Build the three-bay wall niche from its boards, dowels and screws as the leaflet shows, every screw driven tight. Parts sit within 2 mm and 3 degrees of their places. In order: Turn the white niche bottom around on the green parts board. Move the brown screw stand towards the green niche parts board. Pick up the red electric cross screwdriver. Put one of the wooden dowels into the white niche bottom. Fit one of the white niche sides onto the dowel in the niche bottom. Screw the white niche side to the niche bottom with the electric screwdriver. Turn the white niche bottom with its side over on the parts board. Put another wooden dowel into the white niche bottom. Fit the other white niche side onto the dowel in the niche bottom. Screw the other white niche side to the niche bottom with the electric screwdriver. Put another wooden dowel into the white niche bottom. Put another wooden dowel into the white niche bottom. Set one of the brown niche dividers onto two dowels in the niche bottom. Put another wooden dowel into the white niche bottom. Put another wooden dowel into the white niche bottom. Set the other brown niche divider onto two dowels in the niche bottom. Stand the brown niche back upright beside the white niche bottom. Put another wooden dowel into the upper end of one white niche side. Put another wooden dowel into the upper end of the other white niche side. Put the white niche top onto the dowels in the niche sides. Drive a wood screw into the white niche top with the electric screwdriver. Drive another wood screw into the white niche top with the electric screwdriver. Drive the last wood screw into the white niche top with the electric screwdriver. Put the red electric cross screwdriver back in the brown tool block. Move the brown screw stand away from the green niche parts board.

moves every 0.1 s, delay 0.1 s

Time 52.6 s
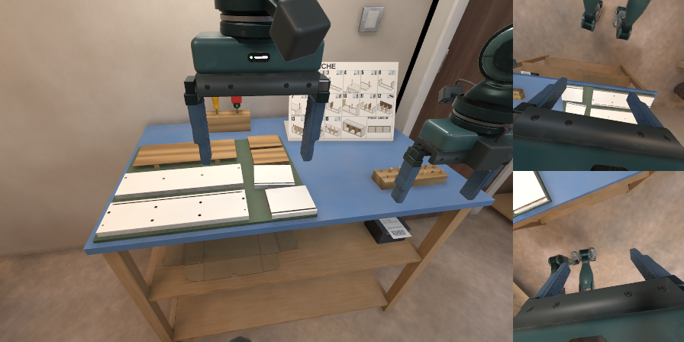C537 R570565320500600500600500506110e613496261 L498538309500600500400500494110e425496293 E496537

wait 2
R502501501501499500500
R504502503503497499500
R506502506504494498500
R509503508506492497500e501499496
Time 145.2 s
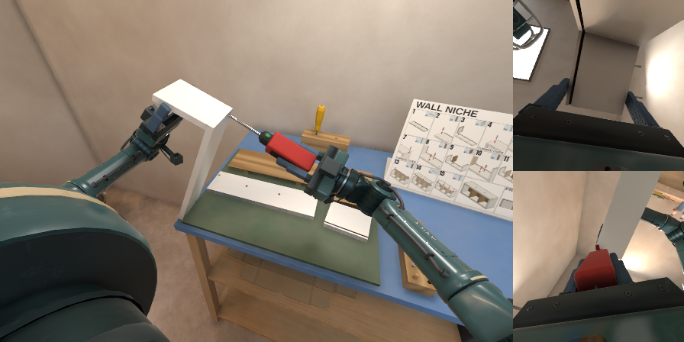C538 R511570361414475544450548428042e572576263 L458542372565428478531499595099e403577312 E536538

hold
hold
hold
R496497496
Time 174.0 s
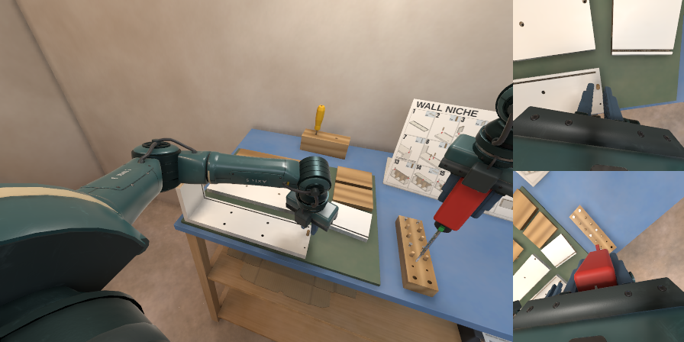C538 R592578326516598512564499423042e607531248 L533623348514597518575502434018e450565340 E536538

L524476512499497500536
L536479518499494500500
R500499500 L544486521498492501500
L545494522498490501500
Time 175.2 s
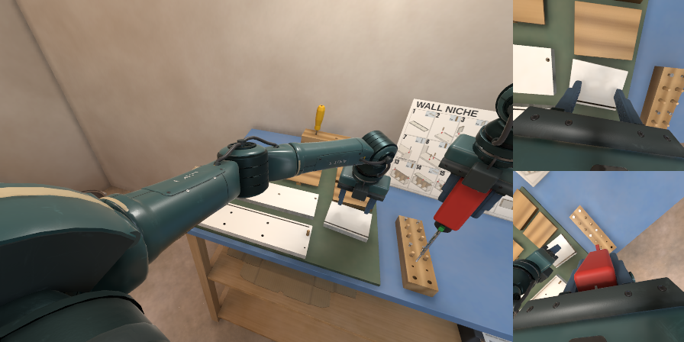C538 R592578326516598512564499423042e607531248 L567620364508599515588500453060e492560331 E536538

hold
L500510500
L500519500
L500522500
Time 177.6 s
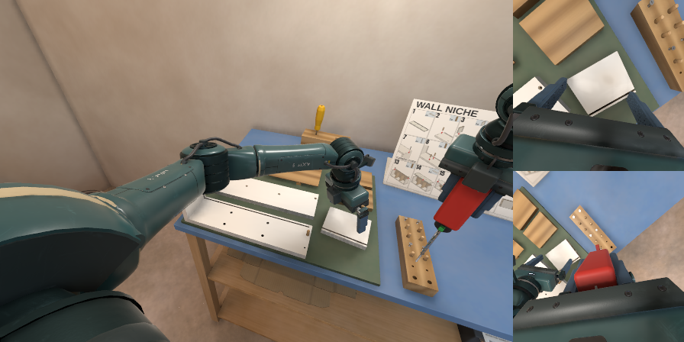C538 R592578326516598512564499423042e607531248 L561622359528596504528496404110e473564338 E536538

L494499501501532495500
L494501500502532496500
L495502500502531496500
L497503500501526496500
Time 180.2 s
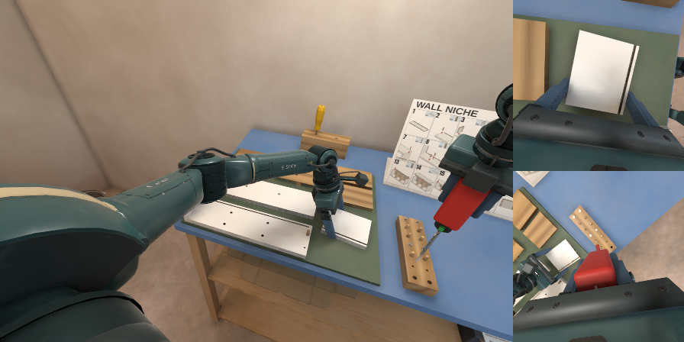C538 R592578326516598512564499423042e607531248 L557632360534593482453501412099e472569336 E536538

L500480499499498500500
L500470498495492499500
L499464498490484498500
L497460497485478498500
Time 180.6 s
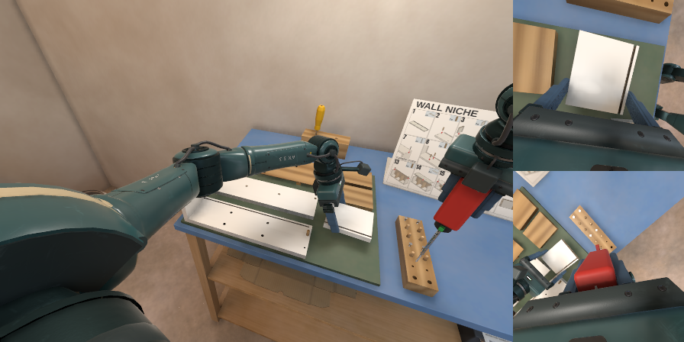C538 R592578326516598512564499423042e607531248 L556621359537591480464494407099e468565338 E536538

L495457495482474499500
L494458494481473499500
L492461493480473499500
L491466493479474500500
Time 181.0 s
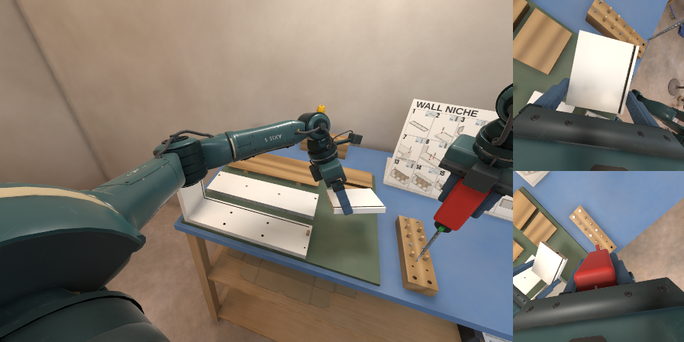C538 R592578326516598512564499423042e607531248 L554605357546585473497472404099e462562340 E536538

L491468494479474501500
L492472493479475501500
L491474493478475502500
L490478493477476502500
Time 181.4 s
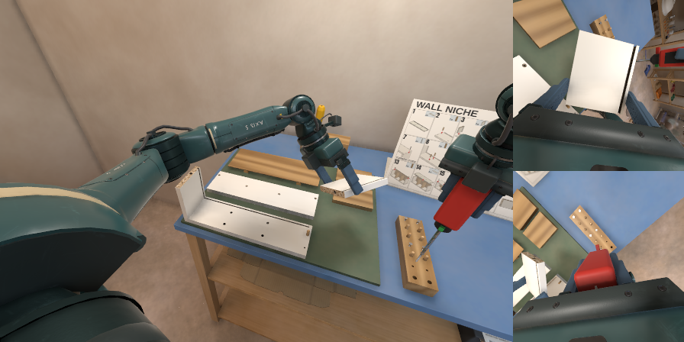C538 R592578326516598512564499423042e607531248 L550592355556576468531444423099e453561341 E536538

L490480494477476502500
L490484494477477503500
L490487494476478504500
L490490493476478504500
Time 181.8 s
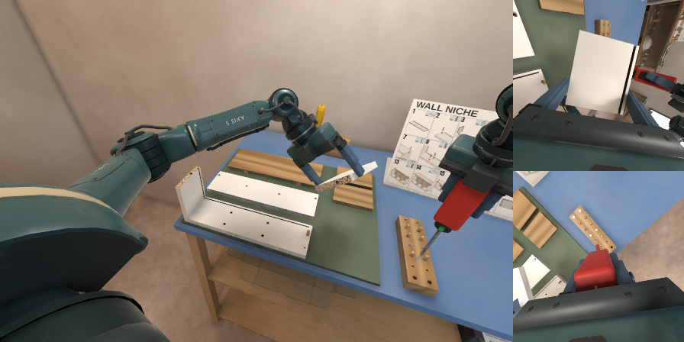C538 R592578326516598512564499423042e607531248 L545583352566566464557425468099e442560340 E536538

L490493493476478504500
L489497494475478504500
L489499494474479504500
L489503494474481504500
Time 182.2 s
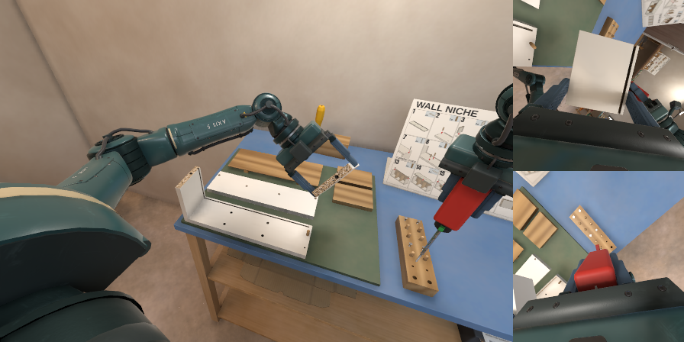C538 R592578326516598512564499423042e607531248 L541582349573558464565425511099e434561339 E536538

L489506494474481504500
L490510494473481505500
L490513494473482505500
L490517495473483505500
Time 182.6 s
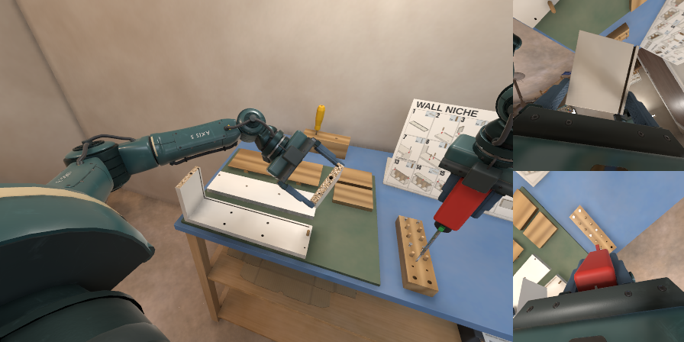C538 R592578326516598512564499423042e607531248 L537585347580549465560443557099e426562336 E536538

L490519495472483505500
L491522495472484505500
L493524496473485505500
L495522498477488504500
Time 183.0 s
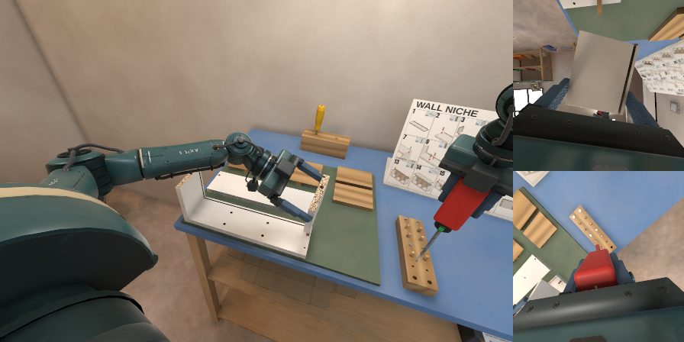C538 R592578326516598512564499423042e607531248 L533595345586540467542483589099e418565331 E536538

L497517499482491503500
L499509499490495502500
hold
hold
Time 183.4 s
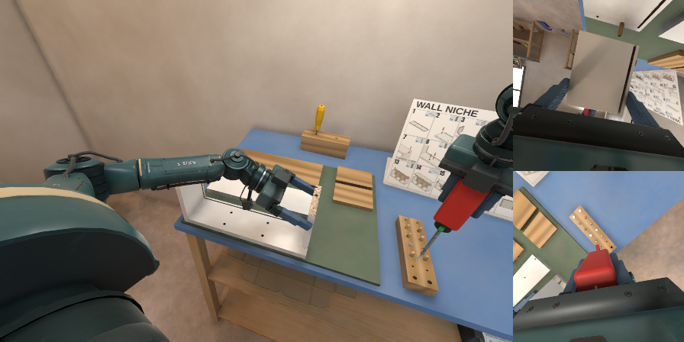C538 R592578326516598512564499423042e607531248 L532600344587537468535500594099e417567330 E536538

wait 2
L500503501
L500507501499500499500
L499508501
L499507500
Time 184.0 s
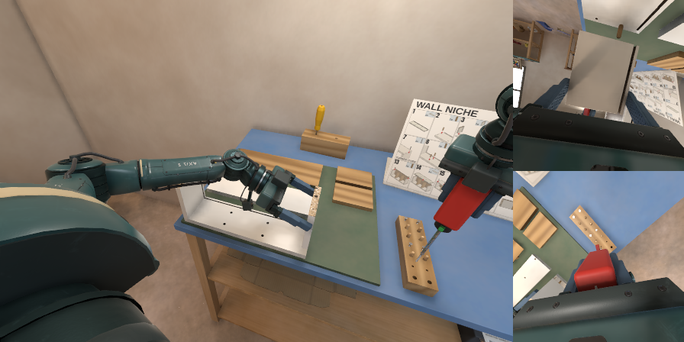C538 R592578326516598512564499423042e607531248 L532602345587536467535500594099e418567330 E536538

L500507500
L500508500
L500511500
L500515500500500501500
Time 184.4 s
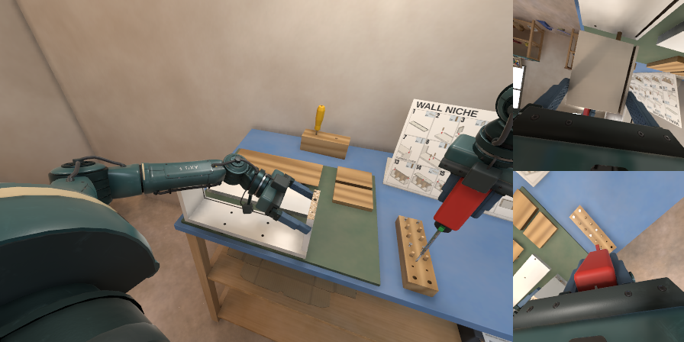C538 R592578326516598512564499423042e607531248 L532604345587536467535500594099e419569329 E536538

L500518500
L500522500
L500525500
L500527500
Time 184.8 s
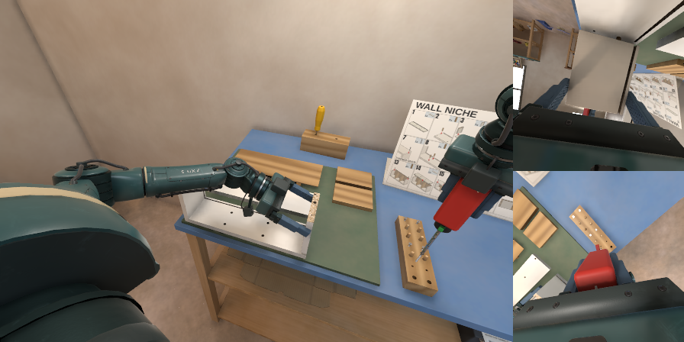C538 R592578326516598512564499423042e607531249 L532607345588534467535500594100e420571329 E536538

L500528500
L500527501
L499522501
L499517500
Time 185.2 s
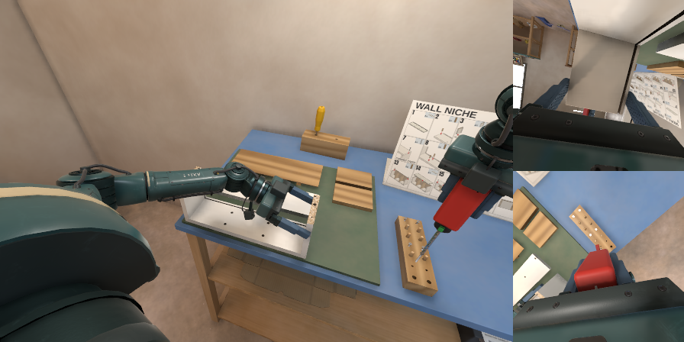C538 R592578326516598512564499423042e607531249 L533608346589532467535500594100e420573329 E536538

L499509500
R501499502 L499501501501500505500
L499499501
hold
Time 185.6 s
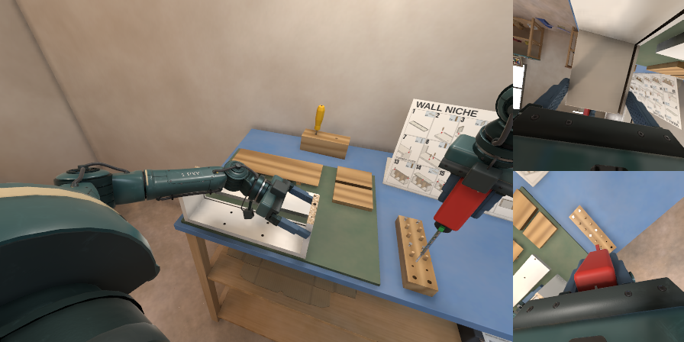C538 R592578326516598512564499423042e607531248 L532608345588534467535500594100e419571329 E536538

L499499500
hold
L499497500
L497489501499500498500
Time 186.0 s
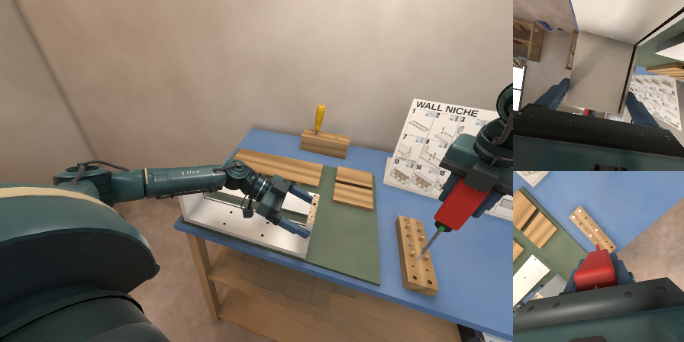C538 R592578326516598512564499423042e607531248 L532608345587535467535500594099e419570329 E536538

L494481502498500495500
L492476503498500494500
R499498499500500501500 L490473503497500493500
R496494499500502507500 L486465505496500490500
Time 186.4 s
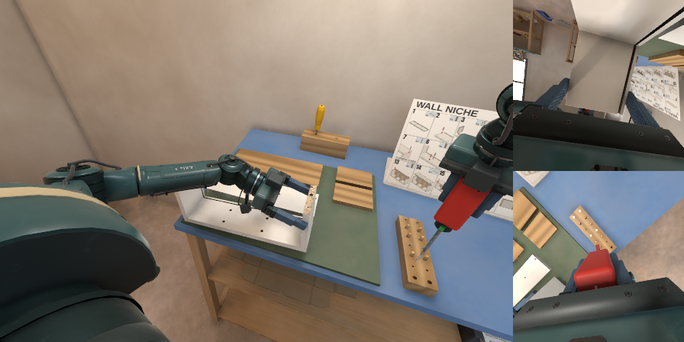C538 R592578325515598512564499423042e607531248 L529598346591525466535500594099e415569327 E536538

R492491500499504515500 L480457507495500486500
R487493500498506523500 L475452510494500484500
R481497500497508528500 L472452511494500484500
R477501501497508530500 L469455512494500484500
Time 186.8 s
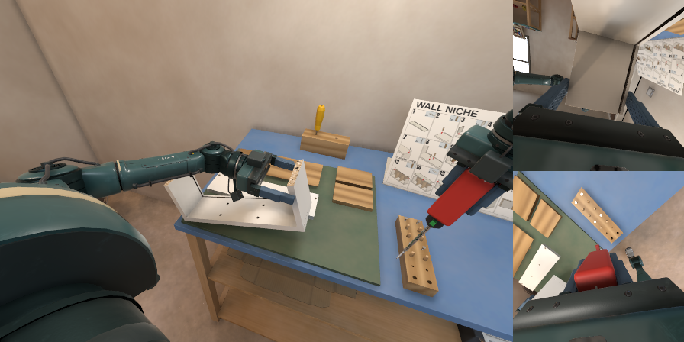C538 R588576326491599509556513418042e607533248 L520581349594505465535500594099e410567325 E536538

R474504502498508530500 L465456513494500484500
R472506503498509530500 L463459513494500484500
R471507503497509531500 L461462514494500483500
R470507504497508531500 L458465515494500484500
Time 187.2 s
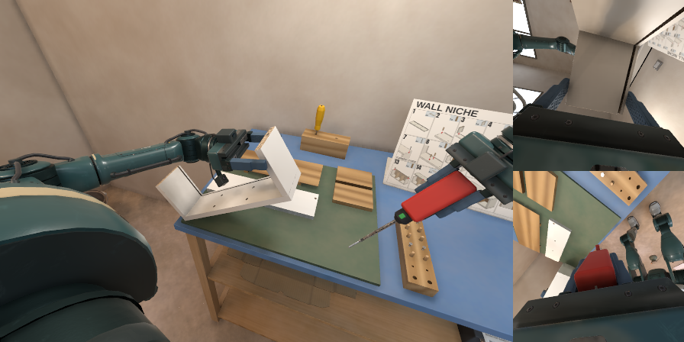C538 R576578327449585510535531412042e608543247 L505563355591478466535500594099e404563321 E536538

R469506505498508531500 L456468516494500484500
R467505506498509531500 L454472517494500483500
R466505506497509530500 L453475517494500483500
R464503508497508531500 L451479518494500483500
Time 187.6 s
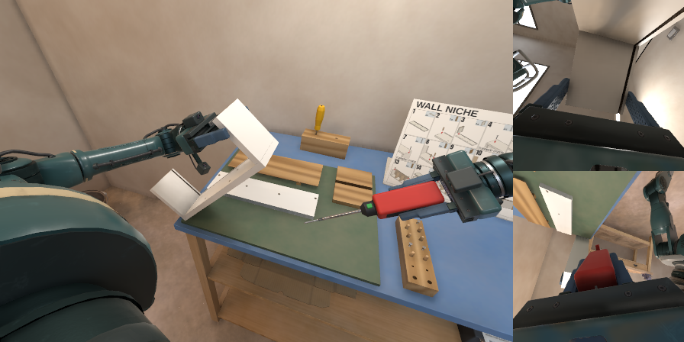C538 R562581329417554516507537407042e606557246 L486550362583453469535500594099e399559319 E536538

R462502509498508531500e486537496 L451482518494500484500
R460500511498509531500 L454487517494500485500
R457496513498509530500 L462492513495500488500
R451491515498508529500 L478496508497500493500
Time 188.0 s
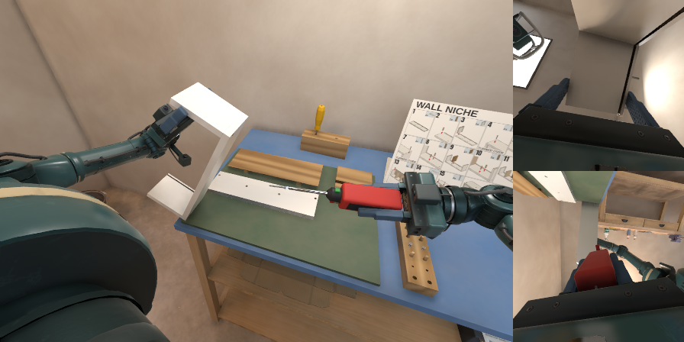C538 R545581334404513526478530407042e600574244 L465543370569433474534500594099e398560317 E536538

R449487517498507527500
R456485515498505521500
R466486512499504514500
R482491506500502507500
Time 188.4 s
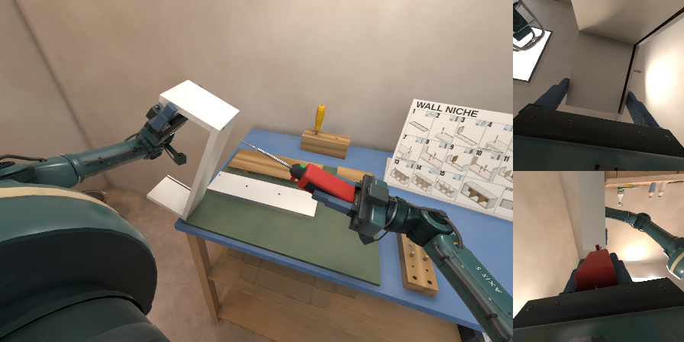C538 R524575341409478536460516410042e584589247 L462542371567430475534500594099e399561317 E536538

R494496502
R500499500
hold
hold
hold
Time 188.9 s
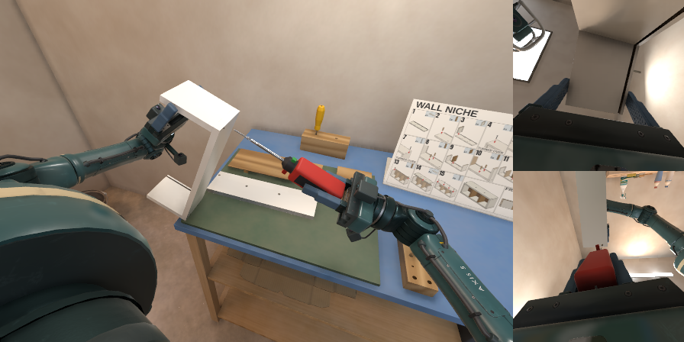C538 R522574342410477536460515410042e582589247 L462542371567430475534500594099e399561317 E536538

R496500501
R493500501
R491500502500499499500
R492500502
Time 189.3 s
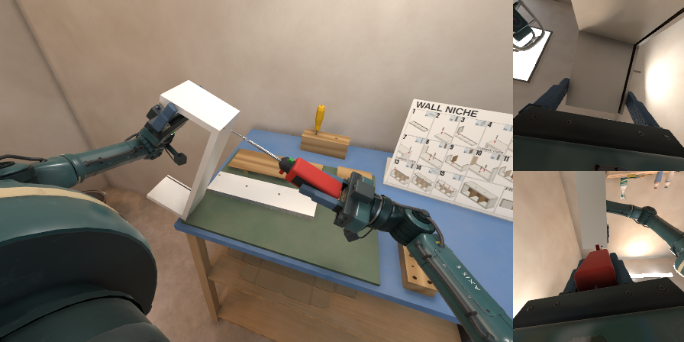C538 R521575342410477536460515410042e582590247 L462542371567430475534500594099e399561317 E536538

R495500501
hold
R500499500
hold
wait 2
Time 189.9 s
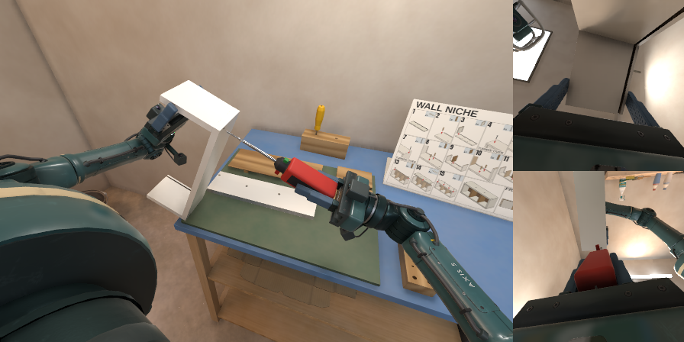C538 R519575342409478536461515409042e581589248 L462542371567430475535500594099e399561317 E536538

hold
R497498500
R495496501
R493495502
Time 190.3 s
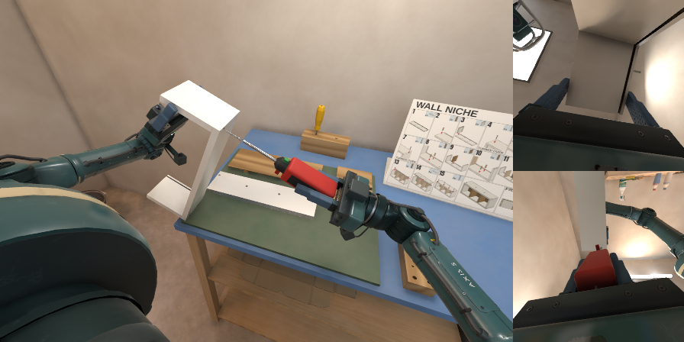C538 R519575342409478536461515409042e581589249 L462542371567430475535500594099e399561317 E536538

R493496503
R491496503
R490495503
R490495503 L499500500
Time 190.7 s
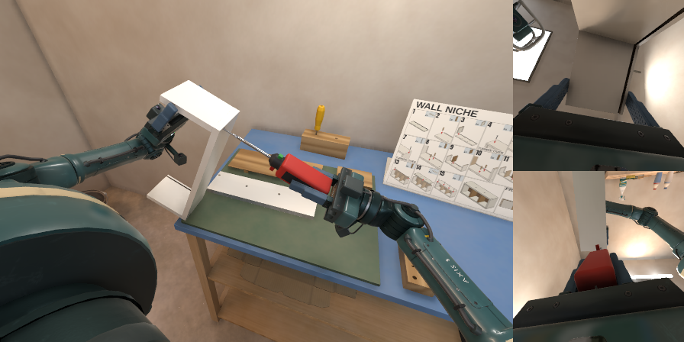C538 R516573344409478536461515409042e579589250 L462542371567430475535500594099e399561317 E536538

R490495503
R489495504
R487493504
R487493503
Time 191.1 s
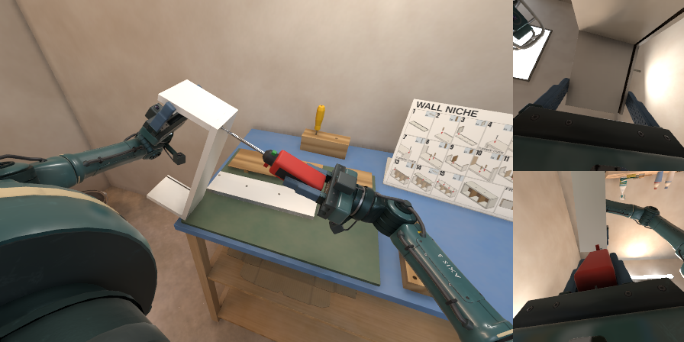C538 R513572345409478536461516409042e578588251 L461542372566429476535500594099e399561317 E536538

R488493502
hold
R489494501
R489494502
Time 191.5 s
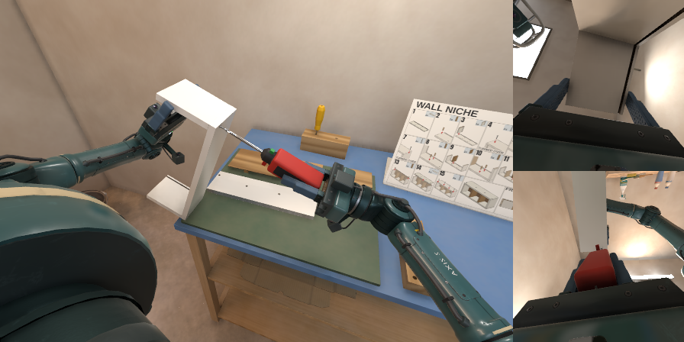C538 R512571345409477536460516410042e577588252 L460542372566429476535501594099e399561317 E536538

hold
R488494502
hold
hold
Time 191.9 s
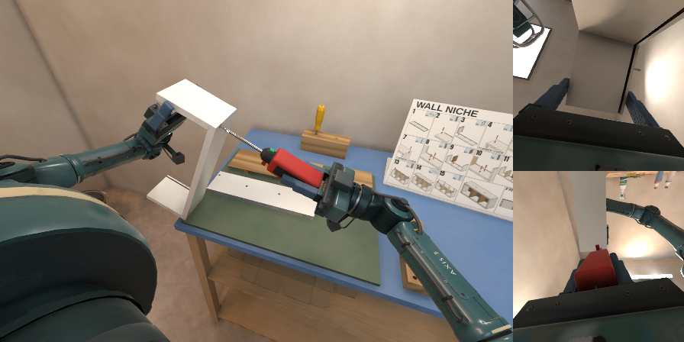C538 R512571345409477535461516410042e577588252 L460542372566429476535501594099e399561317 E536538

hold
R489495502
hold
R489495502
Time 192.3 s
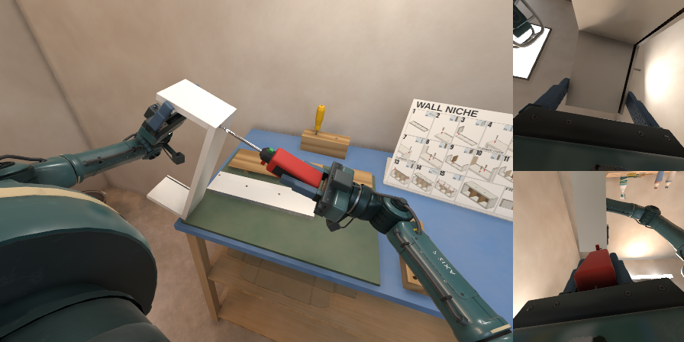C538 R511571345409477535461516410042e577588252 L460542372566429476535501594099e399561317 E536538

hold
R489495502
hold
R489495502
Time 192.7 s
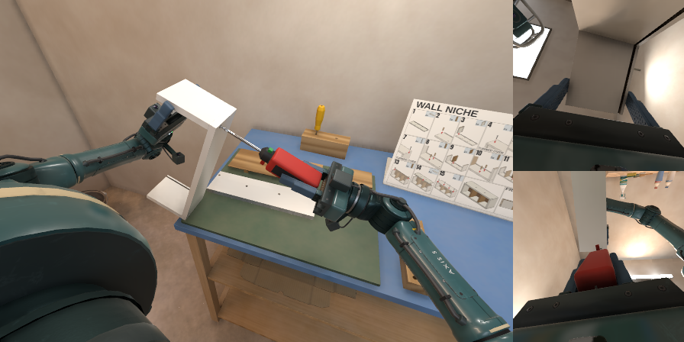C538 R511571346409477535460516410042e576588252 L460542372566429476534501594099e399561317 E536538

hold
R489495502
hold
R489495502
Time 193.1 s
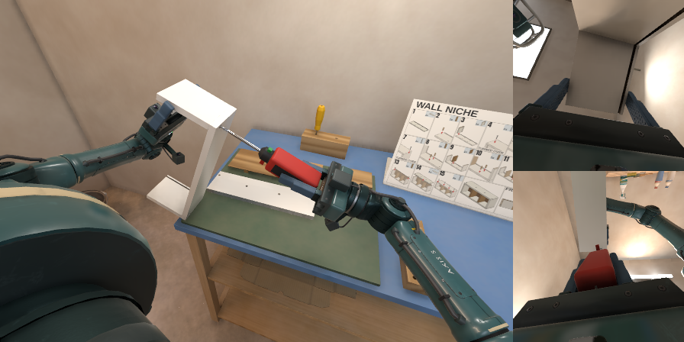C538 R511571346409477535460516410042e576588253 L460542372566429476534501594099e399561317 E536538

hold
R489495501
hold
R489495502
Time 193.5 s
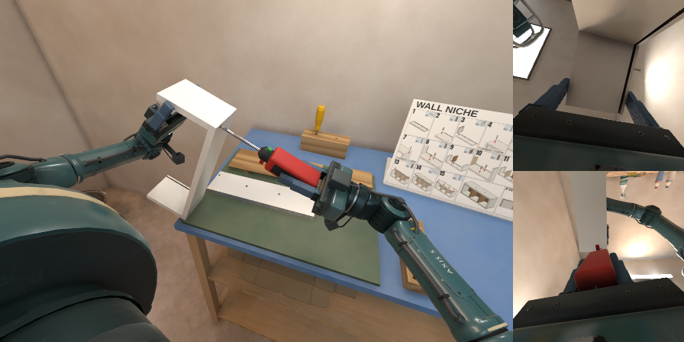C538 R511571346409477536460516410042e576588253 L460542372566429476534501594099e399561317 E536538

R489495502
hold
hold
R489495502
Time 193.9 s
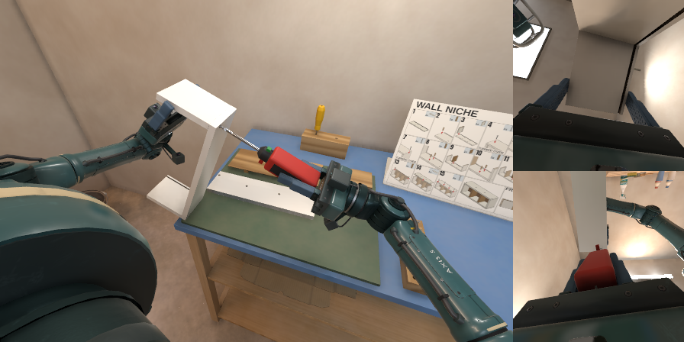C538 R510571346409477536460516410042e576588253 L460542372566429476534501594099e399561317 E536538

hold
hold
R489494502
hold
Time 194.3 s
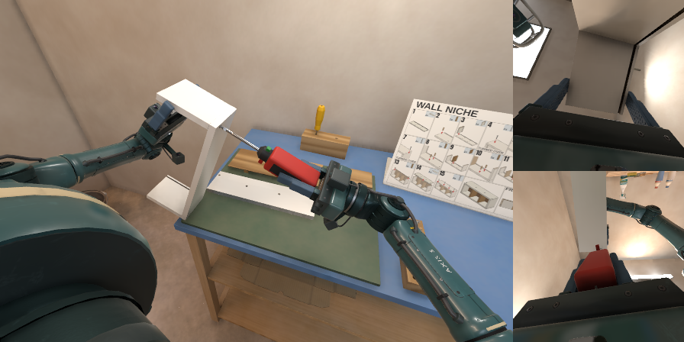C538 R510571346409477535460516410042e576588253 L460542372566429477534501594099e399561317 E536538

hold
R488495501
hold
hold
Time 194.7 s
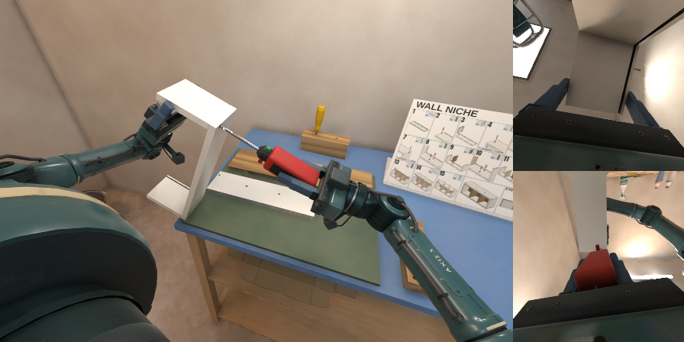C538 R510570346409477536460517410042e576588253 L460542372566429477534501594099e399560317 E536538

R489494502
hold
hold
R488495502
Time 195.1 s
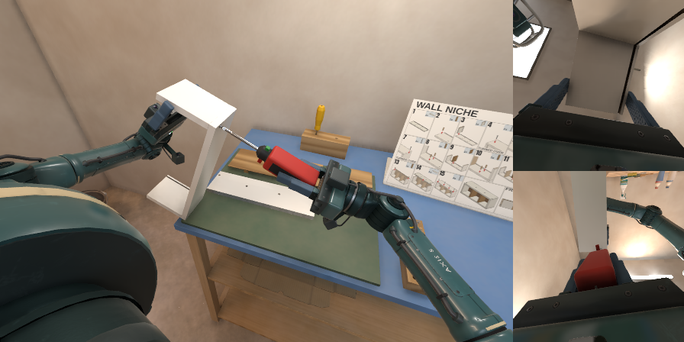C538 R510570346409477536460517410042e576588253 L460542372566429477534501594099e399560317 E536538

hold
hold
hold
R488494502
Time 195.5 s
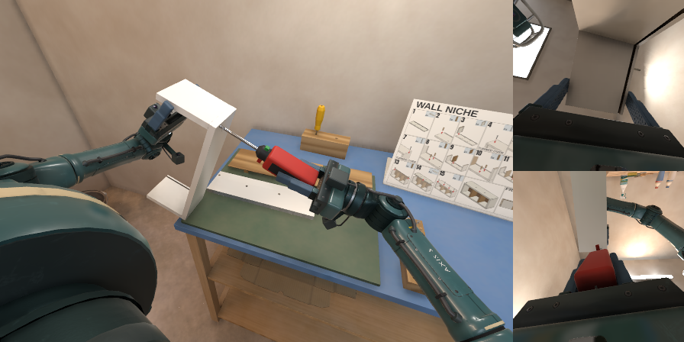C538 R509570346410477536460517410042e575588253 L460542372566428477534501594099e399560317 E536538

hold
hold
hold
R488494502
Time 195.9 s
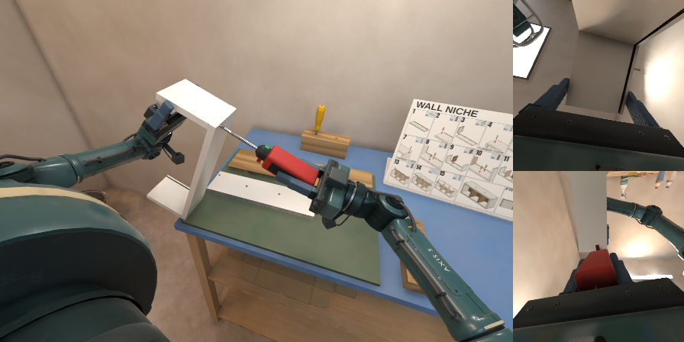C538 R509570346409477536460517410042e575588253 L460542372566428477534501594099e399560317 E536538

hold
hold
R488494502
hold
